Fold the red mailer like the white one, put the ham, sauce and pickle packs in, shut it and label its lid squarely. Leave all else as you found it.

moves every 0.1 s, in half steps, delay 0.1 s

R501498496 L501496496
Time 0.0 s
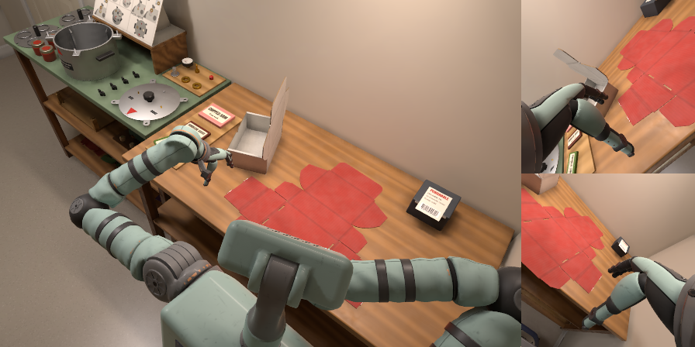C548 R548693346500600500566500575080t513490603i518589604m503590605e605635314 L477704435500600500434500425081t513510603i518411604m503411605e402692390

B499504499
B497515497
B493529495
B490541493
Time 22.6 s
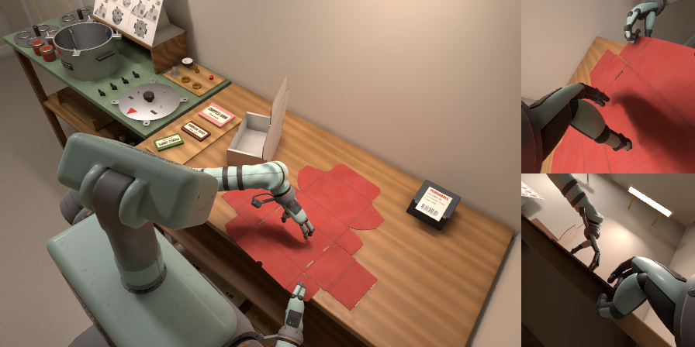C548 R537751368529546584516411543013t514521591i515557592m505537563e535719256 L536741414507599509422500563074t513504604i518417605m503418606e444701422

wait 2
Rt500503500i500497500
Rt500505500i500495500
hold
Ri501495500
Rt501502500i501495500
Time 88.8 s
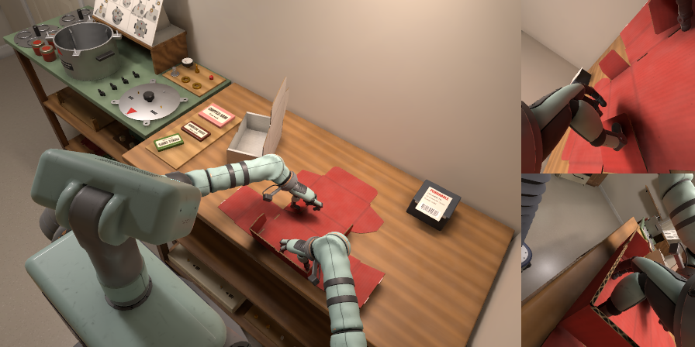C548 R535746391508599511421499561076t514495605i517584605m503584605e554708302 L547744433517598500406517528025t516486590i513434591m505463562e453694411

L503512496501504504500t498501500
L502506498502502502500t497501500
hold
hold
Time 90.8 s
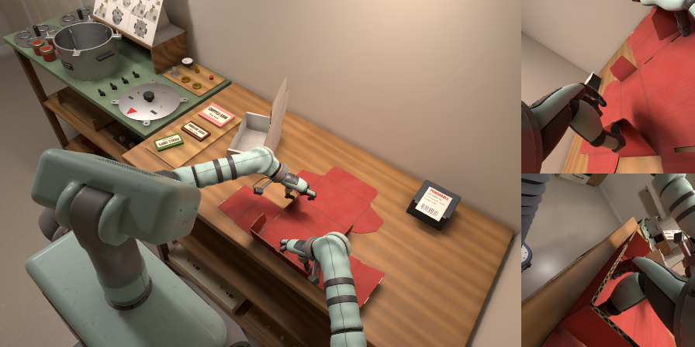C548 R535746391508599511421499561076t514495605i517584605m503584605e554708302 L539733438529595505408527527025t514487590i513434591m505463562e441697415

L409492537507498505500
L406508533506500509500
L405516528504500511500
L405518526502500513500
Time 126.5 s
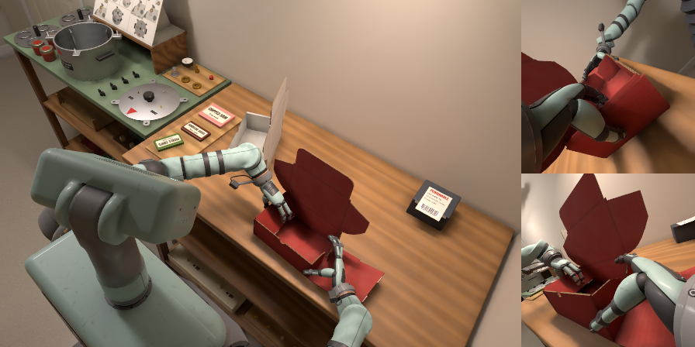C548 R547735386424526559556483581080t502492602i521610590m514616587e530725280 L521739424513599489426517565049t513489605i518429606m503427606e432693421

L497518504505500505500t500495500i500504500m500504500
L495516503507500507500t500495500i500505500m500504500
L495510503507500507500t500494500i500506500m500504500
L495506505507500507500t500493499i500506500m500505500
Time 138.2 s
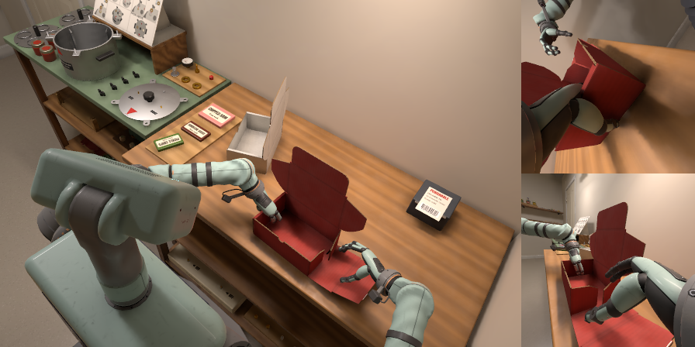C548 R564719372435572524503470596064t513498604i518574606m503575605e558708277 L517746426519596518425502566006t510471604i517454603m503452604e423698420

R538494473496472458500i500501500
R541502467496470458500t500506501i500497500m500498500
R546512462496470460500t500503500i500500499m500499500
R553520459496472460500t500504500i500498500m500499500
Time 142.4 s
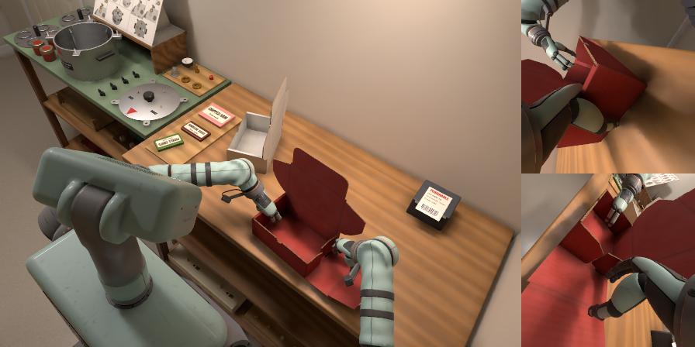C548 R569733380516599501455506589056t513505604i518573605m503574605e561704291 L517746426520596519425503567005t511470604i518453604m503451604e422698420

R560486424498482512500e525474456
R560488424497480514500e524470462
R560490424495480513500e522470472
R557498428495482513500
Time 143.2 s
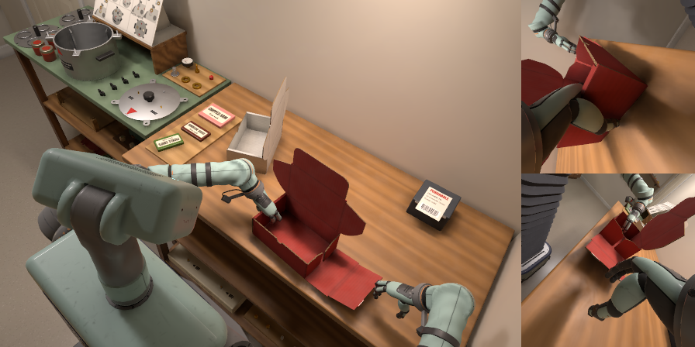C548 R592736352498600500435499576056t513505604i518573605m503574605e567697278 L517746426520596519425502567005t511470604i518453604m503452604e422698420

R498526500
hold
Lt502490497m501502499
hold
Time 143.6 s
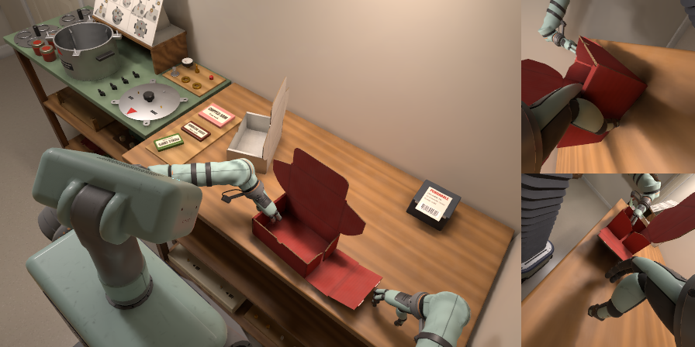C548 R592743351499600499435500576056t513505604i518573605m503574605e566699279 L517746426520596519425502567005t511470604i518453604m503452604e422698420

hold
R488492498498502498500
R478488496497504495500
R475486493497504495500
R475486493496504497500
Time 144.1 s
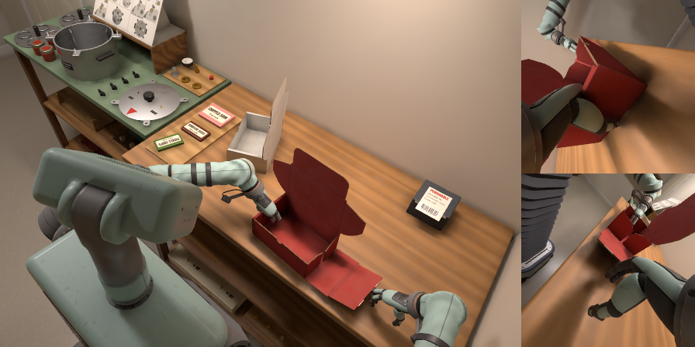C548 R590741350501600498436502577056t513505604i518573605m503574605e565700275 L517746426520596519425502567005t511471604i518453604m504452604e422698420

R482488499498504500500
R489486506502502502500
R488476510505500505500
R485466513507498505500
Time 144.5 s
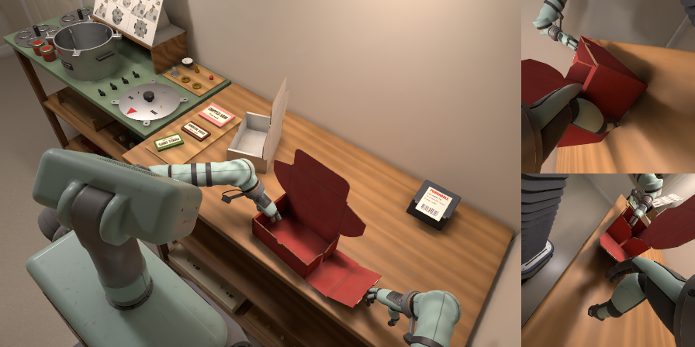C548 R587738350500600498438502579056t513505604i518573605m503573605e565699273 L517746426520596519425502567005t511471604i518454604m504452604e422698420

R480456519509498506500
R477448526511498508500
R471448531512498511500
R469452533512498511500e500504518
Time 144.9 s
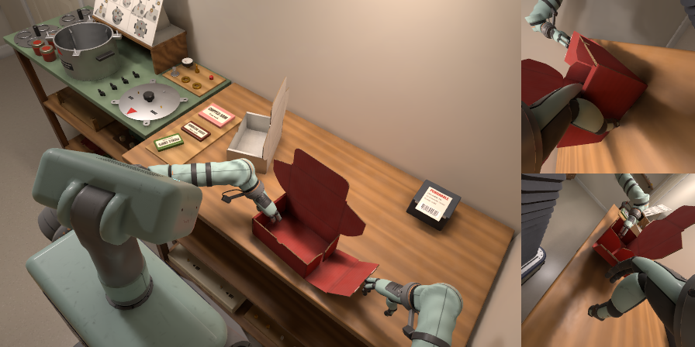C548 R582729355495600505437493578056t513505604i518573605m503573605e567698274 L517746426520596519425502567005t511471604i518453604m504452604e422698420

R466456536512498511500
R462462539512498511500
R459468541512498511500
R459472543513498509500 L496506499502500500500
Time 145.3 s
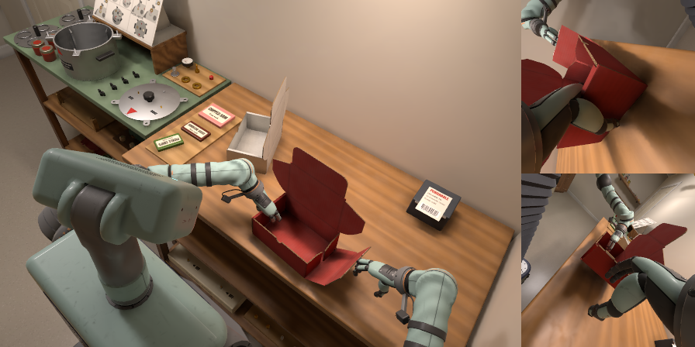C548 R574720363487598514437480575056t513505604i518573605m503573605e566699279 L517746426520596519426503567005t511471604i518453604m504452604e422698420

R456478546513498509500
R452484550512498511500
R446484567515496515500
R441486580519494516500e470524570
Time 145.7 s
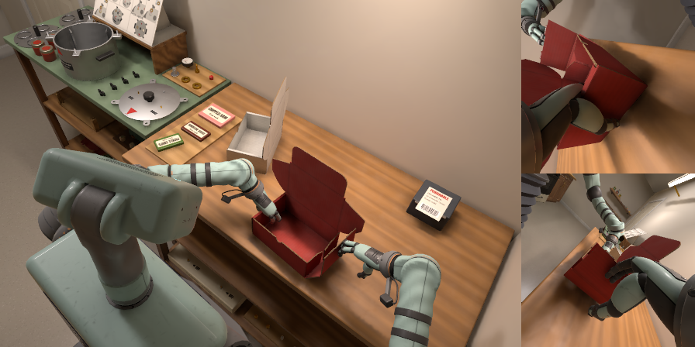C548 R565716373480596522438470573056t513505604i518573605m503573605e564702284 L517746426520596519426502567005t511471604i518453604m504452604e422698420

R448500565518496514500m500502500e463528554
R461514541514500513500m500501500e465528532
R473524525511500508500i500501500m500499500
R478530520506500503500m500499500 L498506500
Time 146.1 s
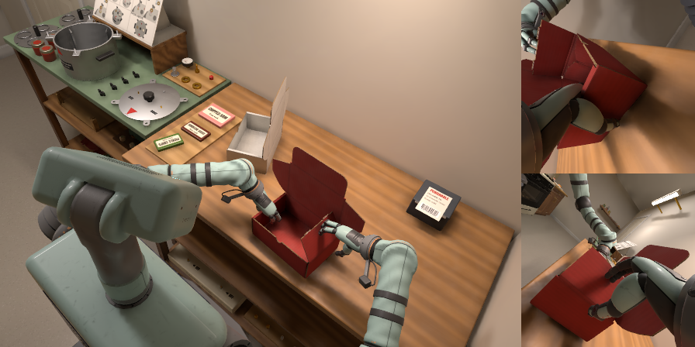C548 R553717388468589533441453566056t513505604i518573605m503575605e556708296 L517746426520596519425502567005t511471604i518453604m504452604e422698420

R480534519498500498500
R483536515491500492500i500502500
R488534510484500487500
R493530505479500482500
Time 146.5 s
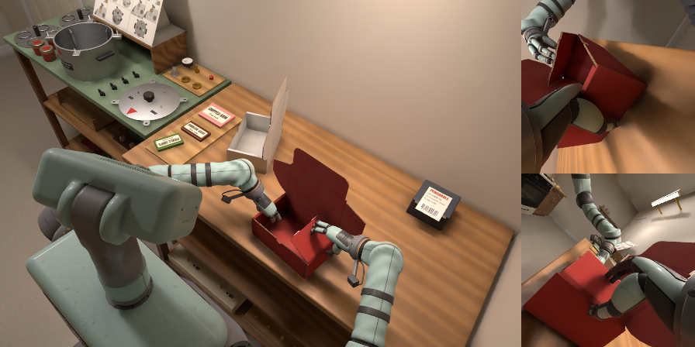C548 R550725391470590531439457567056t513505604i518574605m503573605e553710299 L517746426520596520425502567005t511471604i518454604m504452604e422698420

R495526503476500477500i500499500m500501501
R495522503476500477500i500499500 L496506501
R495512503486500487500
hold
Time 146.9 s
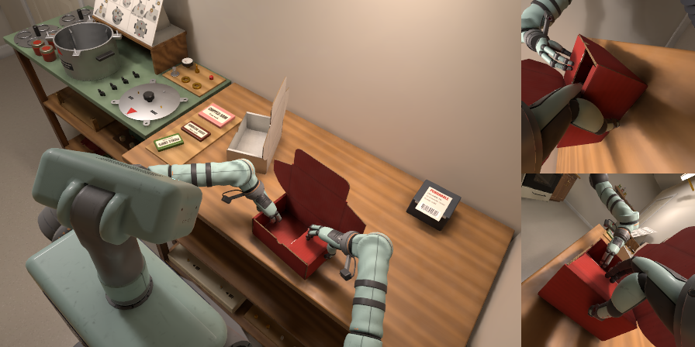C548 R549731392485598515434478572056t513505604i518574605m503574605e556707302 L517746426519596520425501566005t511471604i518454604m504452604e422698420

hold
hold
hold
R499510504498500498500t500506500i500495500
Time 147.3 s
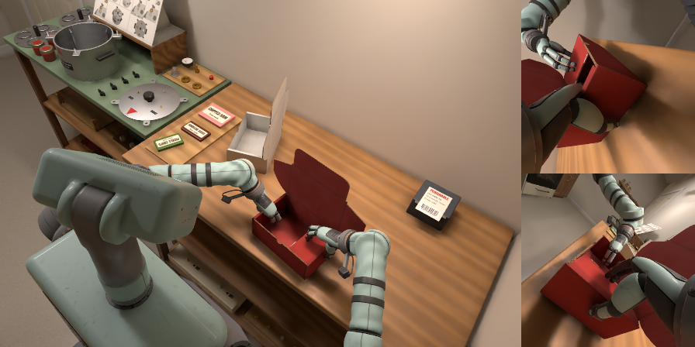C548 R549731392485598515434479572056t513505604i518574605m503574606e556707302 L517746426519596520425501566005t511471604i518454604m504452604e422698420

R499520506496500497500
R502524502494500497500i500501500
R502524498495500495500t500508500i500497500m500498499
R500524498495500495500 Lt503489497
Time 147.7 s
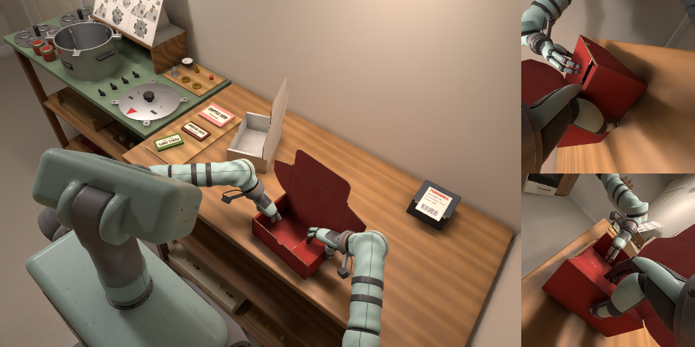C548 R550735392487598512434482573052t513508604i518571605m503574606e555707303 L517746426519596520425501566006t511471604i518454604m504452604e422698420

R501522496495500495500i500494500m500497500
R503522496495500495500t500507500i500494500m500497500
R503520496495500495500i500494500m500496500 Lm499501500
R503516494495500495500t500506500i500494500m500496500
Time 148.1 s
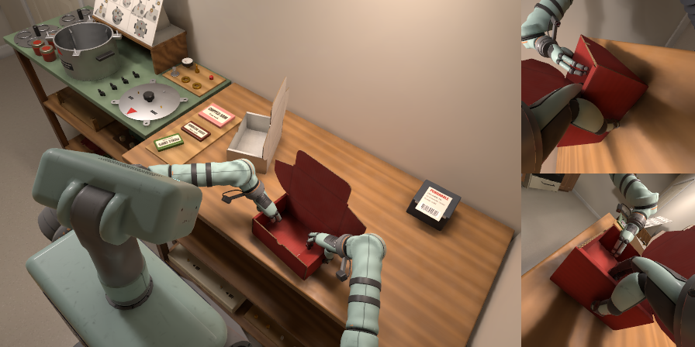C548 R551741391490599508433487573042t513514604i518567605m503570605e554707303 L517746426519596520425501566006t511472605i518454604m504452604e422698420

R503512494493500493500t501507499i499494499m500496500
R503510494491500492500t501508499i499493499m500496500
R503506494491500492500t500509498i500493499m500495499e498498508
R505502495491500492500t500509498i500492499m500495499
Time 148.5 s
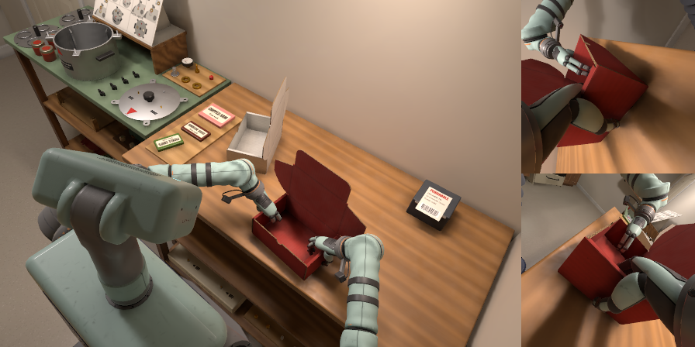C548 R552744390495600504433494574032t513520604i517562605m503566605e555707303 L517746426519596520425501566006t511471605i518454604m503452604e422698420

R505500495492500490500t500508498i500492499m500495499
R505500493492500490500t500508498i500489498m500495499
R506500491491500492500t500508498i500488498m500495499
R506500491493500495500t500508498i499486497m500494499
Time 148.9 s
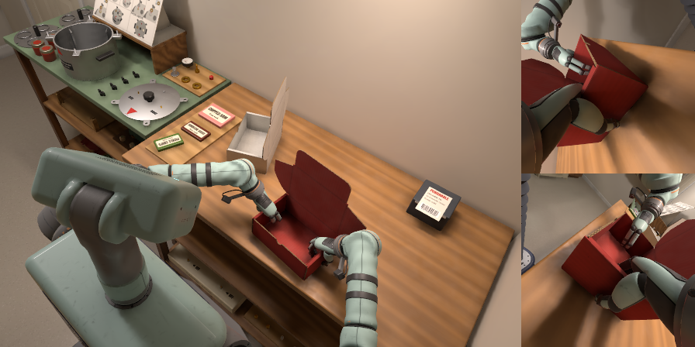C548 R553744389502600497433503574024t513526603i518562605m503563605e555706305 L517746426519596520425501566005t511471604i518454604m503452604e422698420

R507498493494500497500t500508498i499485497m500493499 Lt503490497
Rt500508498
Rt500509497i500483496m500492498
R505500493t500509497
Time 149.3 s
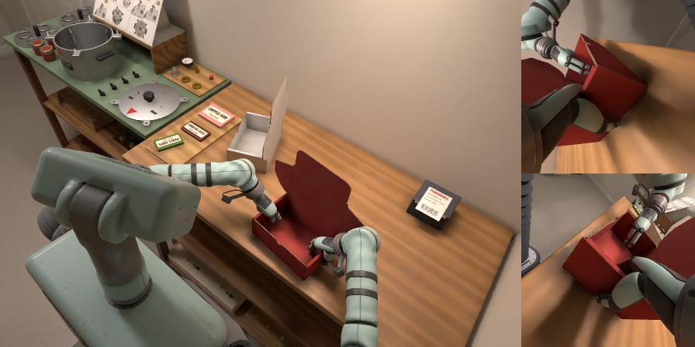C548 R553743389503600494433506574023t513527603i518562605m503563605e556705305 L517746426519596520425501566005t511471604i518454604m503452604e422698420

Rt500510497i499482496m500492498
R505500495t500510496i499484495m500493498
Rt500511496i499484495
Rt501514495i499482495m500492498
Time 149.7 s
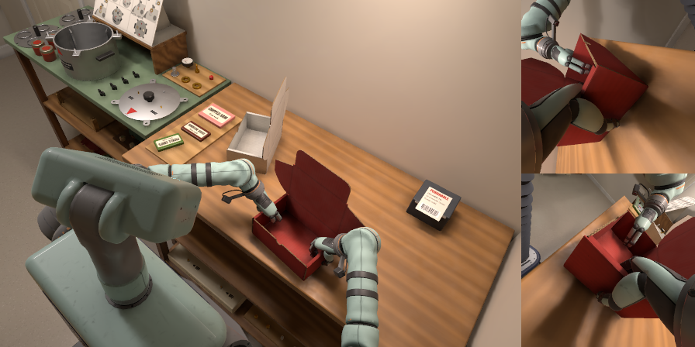C548 R553743388503600494433506574016t513530602i518558605m503559604e556705305 L517746426519596520425501566005t511471604i518454604m503452604e422698420

Ri499483495
Rt501515495i499483495m500493499
Rt501516494i500485495m500494499
Rt501516493i500485494m500495499
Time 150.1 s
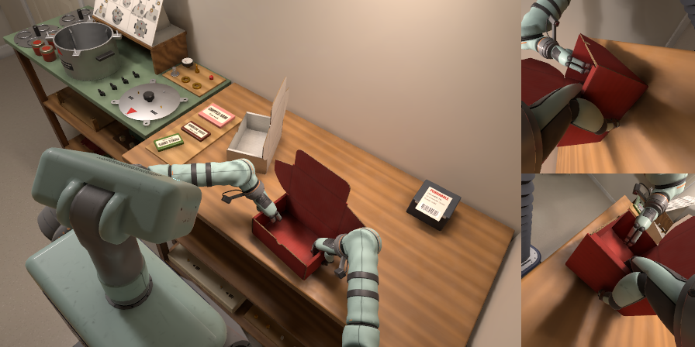C548 R554744388504600494433507574005t513534601i517550603m503552603e556705305 L517746426519596520425501566006t511471604i518454604m503452604e422698420

R502496498504500503500t502518492i500484493m501494498
R508496491512500511500t502519491i499483493m501493498
R511496488514500511500t502520490i498482492 Li500504498m501502498
R508498489509500506500i497480491m500491496
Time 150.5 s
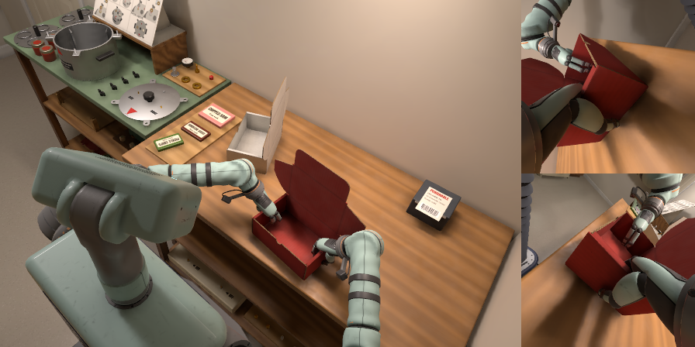C548 R554743387498600500433499574003t514536601i520551605m504552604e556706302 L517746426519596520425502566005t511471604i518453604m503452604e422698420

R505500493500500500500i496478490m500489495
R505500497491500492500t501519491i498477489
R504500499486500487500
R502500498485500485500
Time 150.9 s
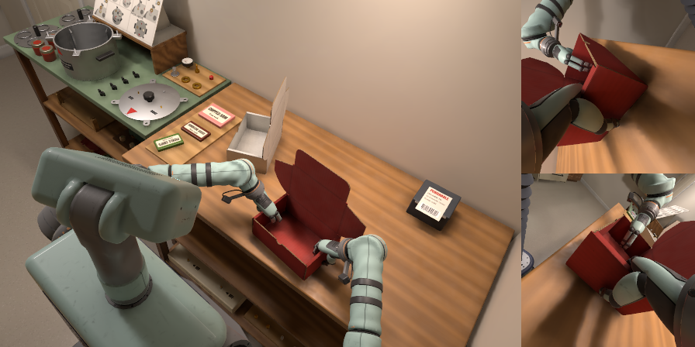C548 R554743387499600499432500574003t514536601i519552605m504553604e556706302 L517746426519596520425501566005t511470604i518453604m504451604e422698420

R503502496486500487500
hold
hold
hold
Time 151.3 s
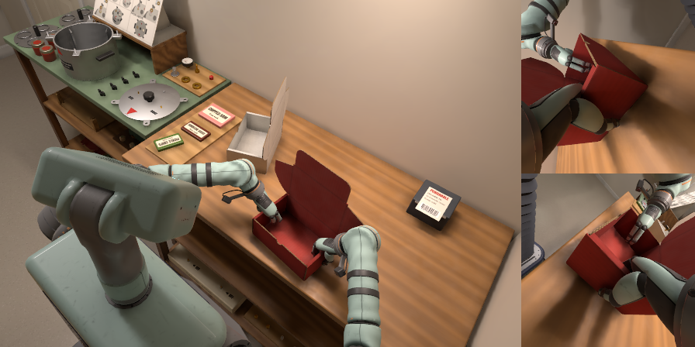C548 R554743387507599491433511573004t514536602i519552605m504553604e557704305 L517746426519596520425501566005t511470604i518453604m504451603e422698420

R498502498520500502500t501517491i497480491m500490495
R494506499538498503500t500511495i498484494m500492496
R494506499535498497500t499509496i496488496m500494497
R494506499525500487500t497509497i494491497m500497499
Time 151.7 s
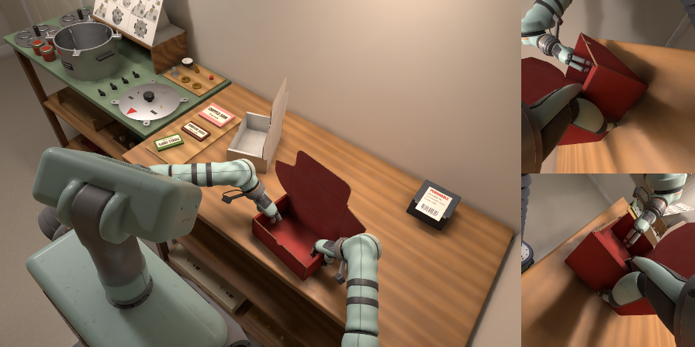C548 R554744388506599509432497574004t515533603i522549604m504550603e553710298 L517746426519596520425501566006t511471604i518454604m504452603e422698420

R494512501518500483500t498507498i497493497m500498499 Lm500502500
R493518503513500486500t500506498
R495522503506500491500i499496499m500499500
R498526502t502509496m499502501 Lt504490497
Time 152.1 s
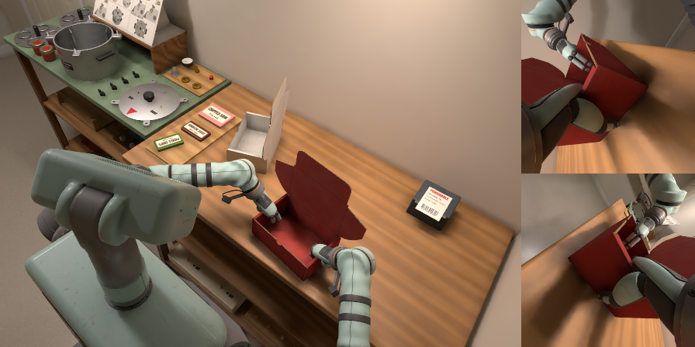C548 R553745388515597521432495573005t512530604i518547603m504549602e550713294 L517746425519596520425501566005t511471604i518454604m504452604e422698420

R498528500t502509497
R498530500i500498499e482516499
R498530500502498498500m500501501e480516496
R500530500t502509497
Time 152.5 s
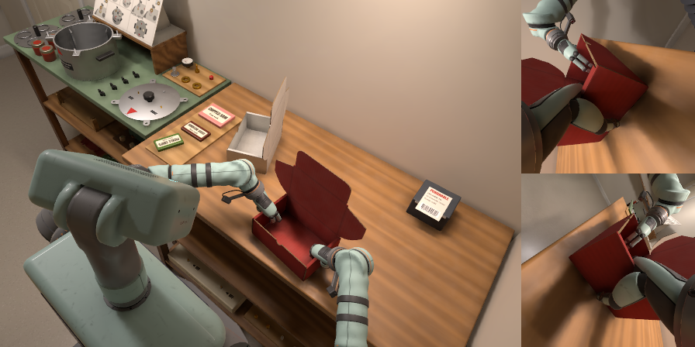C548 R553746388516597520432496574007t512529604i517547604m503551603e550713295 L517746425519596520425501566005t511471604i518454604m504452604e423698420

hold
R500530498i500499500
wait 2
R498526498503500496500t501505499 L496516501495510495500t502495499i500502500
R495524495503502496500t501500500i500500499 L494522501493514493500t499500500i500501500m500501500
